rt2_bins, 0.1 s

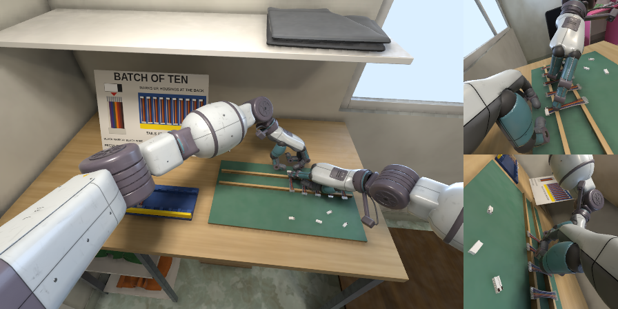R 661 -281 17, 45 0 -89, 49 83 25, 0, tips 44 96 117, 38 137 149, 8 49 80. L 730 -208 12, -26 -6 -96, -4 100 -6, 10, tips 24 -36 133, 26 -79 135, 8 -54 92. Base. Head 0 46. Camera 199 1 631, 70 0 -71, 0 -100 0

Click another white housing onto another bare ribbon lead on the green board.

0 128 128 128 128 128 128 255 128 128 128 128 128 128 128 128 128 125 128 128 128 130 127 235 128 127 128 128 128 128 128 128 128 128 128 128 128 128
